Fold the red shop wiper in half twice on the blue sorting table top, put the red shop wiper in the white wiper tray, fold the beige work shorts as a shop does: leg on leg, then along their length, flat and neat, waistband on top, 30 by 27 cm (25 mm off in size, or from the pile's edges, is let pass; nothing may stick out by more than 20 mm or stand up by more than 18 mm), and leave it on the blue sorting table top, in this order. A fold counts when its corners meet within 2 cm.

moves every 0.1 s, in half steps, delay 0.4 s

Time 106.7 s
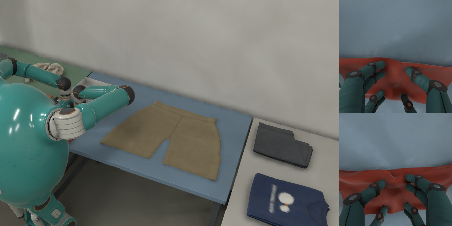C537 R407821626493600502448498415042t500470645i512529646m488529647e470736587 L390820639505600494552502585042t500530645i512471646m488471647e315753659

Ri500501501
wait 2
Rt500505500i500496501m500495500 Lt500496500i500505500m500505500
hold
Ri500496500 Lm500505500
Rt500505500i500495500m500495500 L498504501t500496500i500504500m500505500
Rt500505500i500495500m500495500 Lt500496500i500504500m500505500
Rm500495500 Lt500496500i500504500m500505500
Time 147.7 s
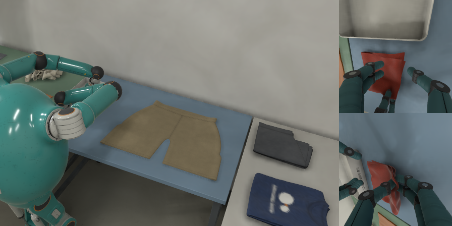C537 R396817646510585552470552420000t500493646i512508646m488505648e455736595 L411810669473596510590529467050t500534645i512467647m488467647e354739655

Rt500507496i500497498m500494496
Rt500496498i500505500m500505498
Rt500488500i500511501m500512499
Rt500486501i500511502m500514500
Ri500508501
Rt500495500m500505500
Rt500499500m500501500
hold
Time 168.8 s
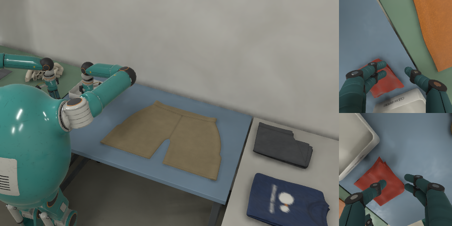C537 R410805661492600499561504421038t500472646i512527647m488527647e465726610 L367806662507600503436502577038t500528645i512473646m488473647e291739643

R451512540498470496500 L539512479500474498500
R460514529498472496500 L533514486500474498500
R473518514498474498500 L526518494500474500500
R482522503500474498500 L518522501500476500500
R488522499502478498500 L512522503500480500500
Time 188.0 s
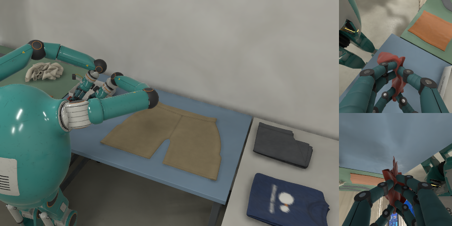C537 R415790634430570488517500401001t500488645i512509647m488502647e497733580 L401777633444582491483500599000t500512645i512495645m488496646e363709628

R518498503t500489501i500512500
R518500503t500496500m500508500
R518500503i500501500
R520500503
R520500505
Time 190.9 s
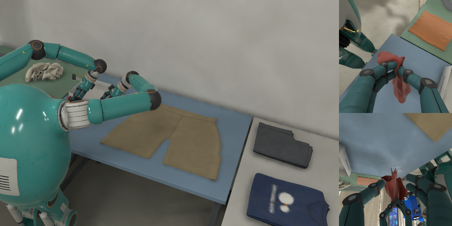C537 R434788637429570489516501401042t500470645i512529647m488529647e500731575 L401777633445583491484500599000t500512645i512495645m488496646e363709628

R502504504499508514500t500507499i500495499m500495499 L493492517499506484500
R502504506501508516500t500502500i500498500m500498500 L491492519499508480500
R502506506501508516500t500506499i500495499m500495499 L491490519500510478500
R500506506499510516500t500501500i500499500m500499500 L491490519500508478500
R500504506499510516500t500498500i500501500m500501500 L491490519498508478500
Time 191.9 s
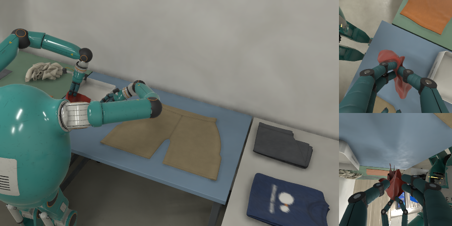C537 R434790640413550500501503400027t500478645i512521646m488522646e502740570 L398773642473596497498503600000t500512645i512495645m488496646e341700638

R500506506501510518500 L491492519500508478500
R500506506501510516500 L491492519498510478500
R500506506499508516500 L491492521498510478500
R498506506499508516500 L491492519499508480500
R498504506501508514500 L493492517501506482500
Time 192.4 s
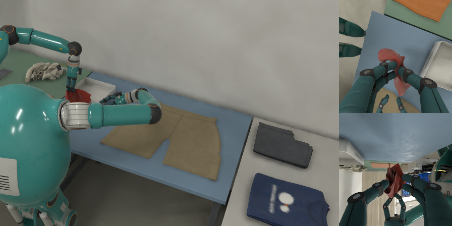C537 R434791642407535508492502400029t500477645i512522647m488522647e502746568 L396771647493600498507503600000t500512645i512495645m488496646e327699641

R500504504501506512500 L495492514501506484500
R502504504501506510500 L495496512499506486500
R500502502501504508500 L495498508499504490500
R500502502500504506500 L496498506500502494500
L498498504500502496500
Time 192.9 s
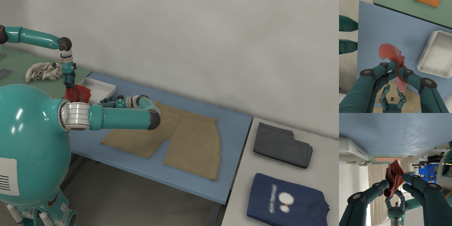C537 R434792644404522515485501401029t500477645i512522647m488522647e501753566 L395769652511599498515501599000t500512645i512495645m488496646e314701643

hold
hold
hold
hold
E498498
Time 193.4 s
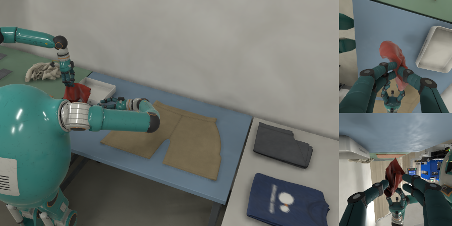C537 R435792644403518518482500402029t500477645i512522647m488522647e501755565 L394768654517598497518500598000t500512645i512495645m488496646e310702643

E483481
E458453
E434425
E423413
E432423
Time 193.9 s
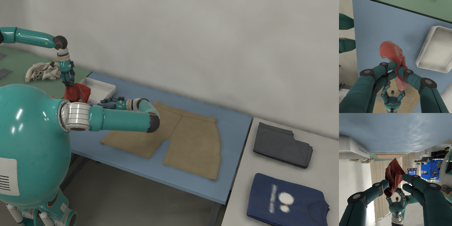C537 R434792644403518518482500402029t500477645i512522647m488522647e501755565 L394768654517598497518500598000t500512645i512495645m488496646e311702643

E457451
hold
hold
hold
hold
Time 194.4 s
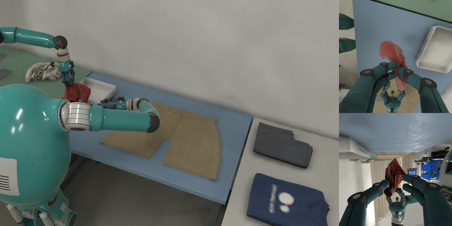C537 R435792644403518518482500402029t500477645i512522647m488522647e501755565 L394768654517598497518500598000t500512645i512495645m488496646e311702643

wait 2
R497502499
R494506501
R489510501
R489512501
R487514500
R482516500
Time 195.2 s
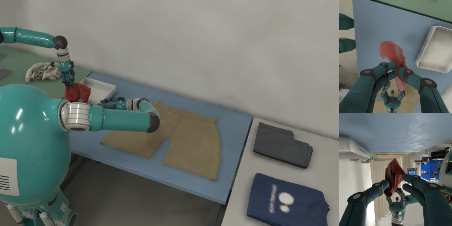C537 R434792644403518518482500402029t500477645i512522647m488522647e500755565 L394768654517598497518500598000t500512645i512495645m488496646e311702643

R479518502
R477518502
R477516502
R475512503
R475510503
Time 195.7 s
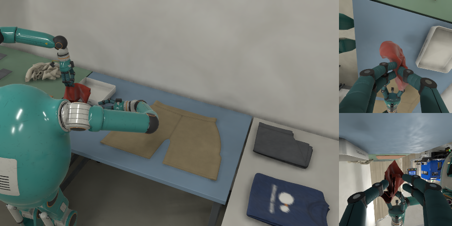C537 R430796644403518518482500402029t500477645i512522647m488522647e499758566 L394768654517598497518500598000t500512645i512495645m488496646e311702643

R474508502
R474506502
R475506503e495502512
R473502504
R473500504
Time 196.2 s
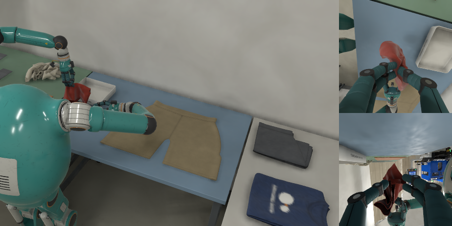C537 R423800645403518518482500402029t500477645i512522647m488522647e497761568 L394768654517598497518500598000t500512645i512495645m488496646e311702643

R473498504
R475494503
R479486502
R485478501
R491474500
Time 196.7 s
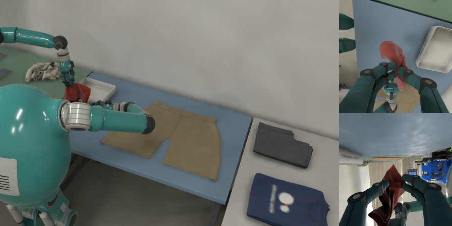C537 R416801646403518518482500402029t500477645i512522647m488522647e495762571 L394768654517598497518500598000t500512645i512495645m488496646e311702643

R495472498
R496474497
R497478499
R498482501
R499484498
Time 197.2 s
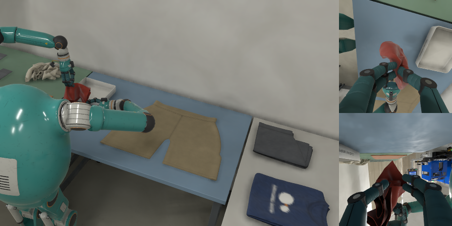C537 R411796646403518518482500402029t500477645i512522647m488522647e496759571 L394768654517598497518500598000t500512645i512495645m488496646e311702643

R499488498
R500492500
hold
R500498500
hold
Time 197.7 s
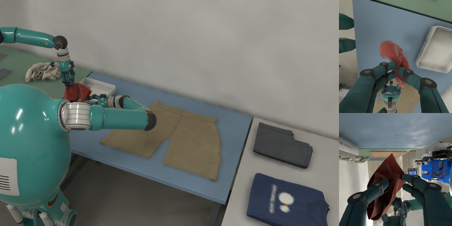C537 R411790646403518518482500402029t500477645i512522647m488522647e497757571 L394768654517598497518500598000t500512645i512495645m488496646e311702643

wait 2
Rt500505500i500495500m500495500
R502502499
Rt500505500i500495500m500495500
Rt500505500i500495500m500495500
Rt500505500i500495500m500495500
Rt500505500i500495500m500495500
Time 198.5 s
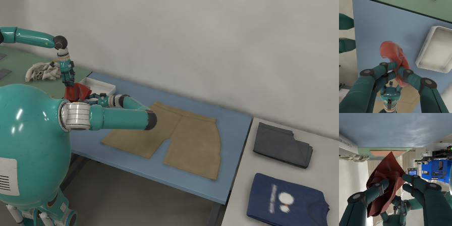C537 R411789646403518518482500402025t500479645i512521647m488521647e497756571 L394768654517598497518500598000t500512645i512495645m488496646e311702643

Rt500505500i500495500m500494500
Rt500505500i500495500m500494500
Rt500505500i500494500m500494500
Rt500505500i500494500m500494500
Rt500505500i500494500m500494500
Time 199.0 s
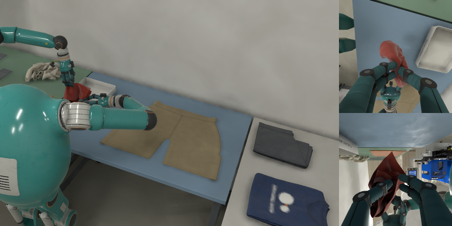C537 R411790646403518518482500402011t500486645i512513647m488513647e497756571 L394768654517598497518500598000t500512645i512495645m488496646e311702643

Rt500505500i500494500m500494500
Rt500505500i500494500m500493500
Rt500506499
Rt500507497i500495498m500492497
Rt500514494i500491496m500487494
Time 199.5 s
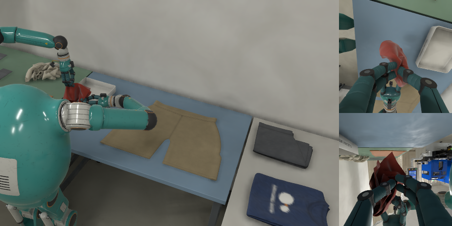C537 R411790646403518518482500402000t500492646i512506647m488507648e497756571 L394768654517598497518500598000t500512645i512495645m488496646e311702643

Rt500518491i500488494m500484492
hold
R499500498
R499502498
R499504498
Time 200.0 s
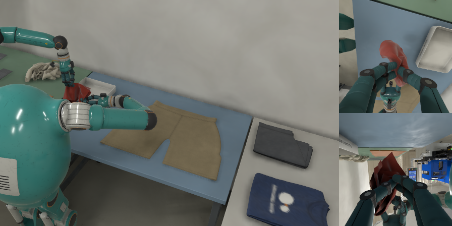C537 R411790646403518518482500402000t500494647i512500646m488506649e497756571 L394768654517598497518500598000t500512645i512495645m488496646e311702643

R499504498
R498504496
R500504496
hold
R499502498
hold
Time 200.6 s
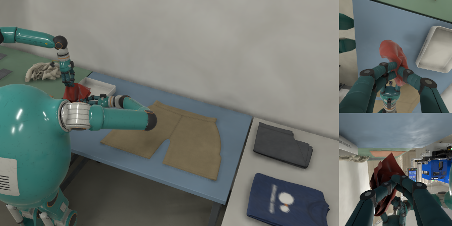C537 R411790645403518518482500402000t500494647i512500646m488506649e497757571 L394768654517598497518500598000t500512645i512495645m488496646e311702643

hold
hold
hold
hold
hold
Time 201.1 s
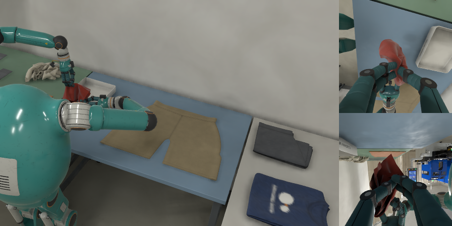C537 R411791645403518518482500402000t500494647i512500646m488506649e497757570 L394768654517598497518500598000t500512645i512495645m488496646e311702643

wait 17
Lt500490496i500505498m500507497
Lt500500498i500495500m500496499
Lt500513500i500481502m500481501
Lt500519501i500475502m500477501
Lt500519501i500478501m500477501
Lt500511501i500487500
Lt500504500i500495500
hold
hold
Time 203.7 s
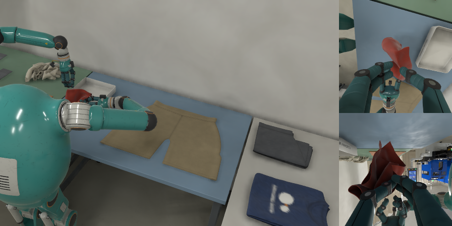C537 R411791645403518518482500402000t500494647i512500646m488506649e497757570 L394768654517598497518500598029t500525645i512478647m488480647e311702643

L500498500
R500498500
L500496500
R500496500 L500496500
L500496500
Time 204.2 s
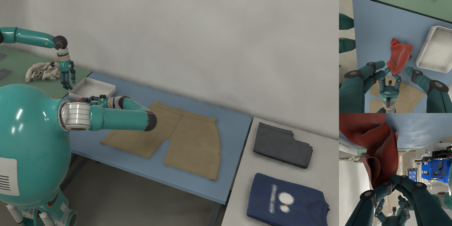C537 R411791645403518518482500402000t500494647i512500646m488506649e497757570 L394768654517598497518500598045t500532645i512470647m488469647e311702643

R501496502 L500494500
R500496500 L498494501
R500496500 L498494501
R500498500 L500494500
L500496500
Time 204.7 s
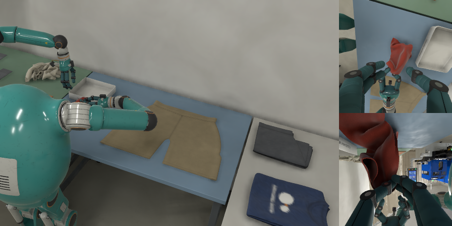C537 R410790645403518518482500402000t500494647i512500646m488506649e498757570 L394767654517598497518500598045t500532645i512470647m488469647e310702643

R500498500
hold
hold
hold
hold
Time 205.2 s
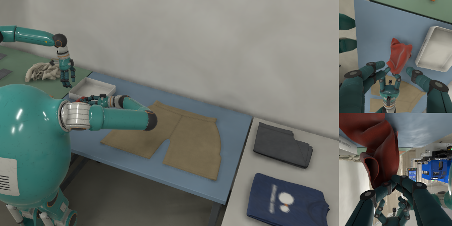C537 R411790645403518518482500402000t500494647i512500646m488506649e498756570 L394766654517598497518500598045t500532645i512470647m488469647e310701643

R502498499 L495496503
R504496498501502497500 L488492503499500498500
R505494497502504495500 L485490505498502496500
R507490496503504492500 L481488507497502495500
R507486496505506491500 L476484510496502493500
R507482496506508490500 L472482511495502494500
R509480496505508488500 L469482513495502494500
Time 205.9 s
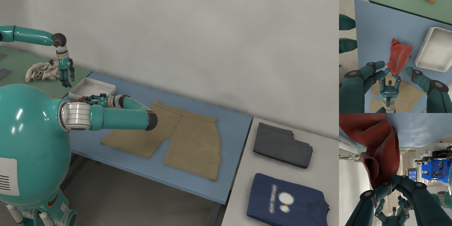C537 R411789645404519519481501402000t500494647i512500646m488506649e499755569 L392765654518598497518500598045t500532645i512470647m488469647e307701643

R511474495505510487500 L467480514496502491500
R509472496506510484500 L466480512496502491500
R507470496504508485500 L467482510496504491500
R508464498499506485500 L468484511495504489500
R508462498494502483500 L468488511494502487500
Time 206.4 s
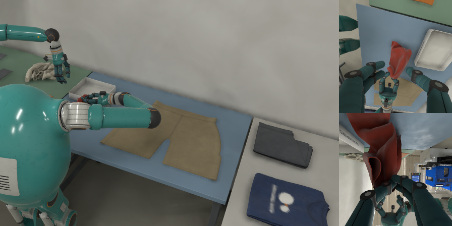C537 R413784644408528526475508404000t500494647i512500646m488506649e503746565 L385760657524597492520503598045t500532645i512470647m488469647e297702641

R508458498491502482500 L468488511496502487500
R505454497489502481500 L467488510497504488500
R505450497489502481500 L469488509498504487500
R504450500489502483500 L472492507496502487500e463504484
R502452499489500483500 L478492504496502487500
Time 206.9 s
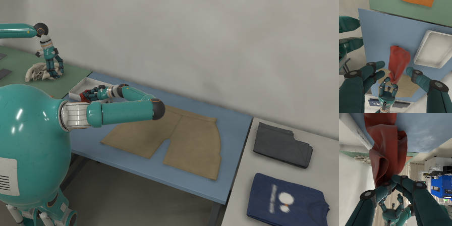C537 R416775643415542531471511405000t500494647i512500646m488506649e505729564 L376755660534593487523505597045t500532645i512470647m488469647e285704639

R502452499491500482500 L482492504497504488500
R500452500490502480500e485444510 L486492503497504488500
R498454501490502480500e482446513 L487492502497502486500
R498456501490502480500 L489494501498502487500
R498458501489502481500 L490496498497504488500
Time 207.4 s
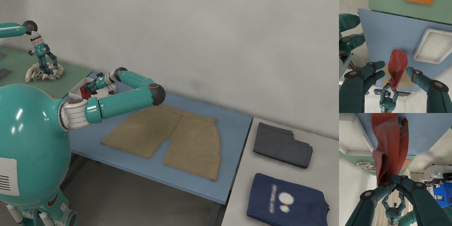C537 R417762642424559528471507405000t500494647i512500646m488506649e503713566 L368752662545588484527504596045t500532645i512470647m488469647e276706635

R498460501489502483500 L493494499498504487500
R498466501492502484500 L496496500499502489500
R498472501494502487500 L497496499498502492500
R500476500495502489500 L497496499496502493500
R500482500496502491500
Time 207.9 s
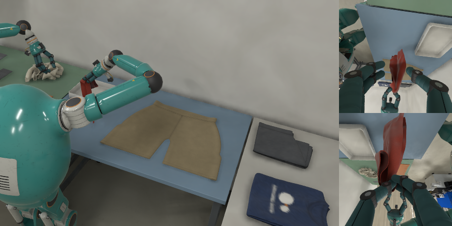C537 R417750642437574523470503405000t500494647i512500646m488506649e498701570 L365750662555581480530503595045t500532645i512470647m488469647e271709632

R498488501497500495500 L500500500500500496500
L500500500
R500498500
hold
hold
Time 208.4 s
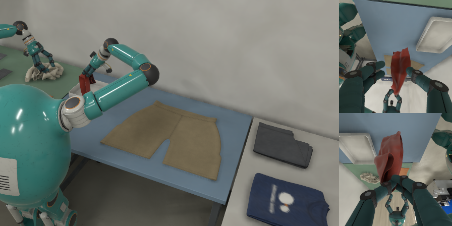C537 R417744642446581520468502405000t500494647i512500646m488506649e495696572 L365750662560577478532503595045t500532645i512470647m488469647e269711631

hold
hold
hold
hold
hold
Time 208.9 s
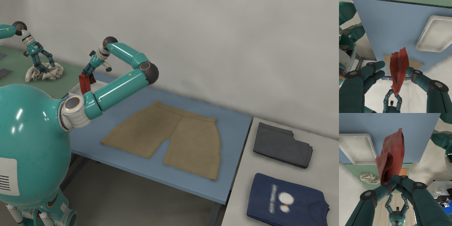C537 R417744643446582519469502405000t500494647i512500646m488506649e495696572 L365750662560577478532502595045t500532645i512470647m488469647e268711631

hold
hold
hold
hold
hold
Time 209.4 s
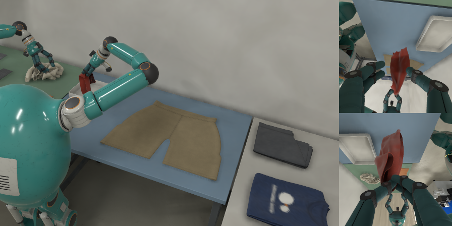C537 R417744643446582519469502405000t500494647i512500646m488506649e495696572 L365750662560577478532502595045t500532645i512470647m488469647e268711631

hold
hold
hold
hold
hold
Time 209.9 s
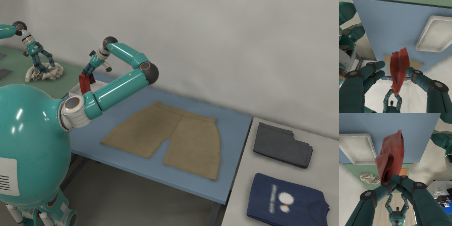C537 R417744643446582519468502405000t500494647i512500646m488506649e495696572 L365750662560577478532502595045t500532645i512470647m488469647e268711631

hold
hold
hold
hold
hold
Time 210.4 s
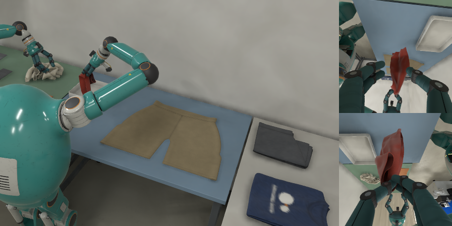C537 R417744643446582519468502405000t500494647i512500646m488506649e495696572 L365750662560577478532502595045t500532645i512470647m488469647e268711631

R500498500498500496500
R500498500497500495500
R502498499498500492500
R502498499497500488500
R502498499496500487500
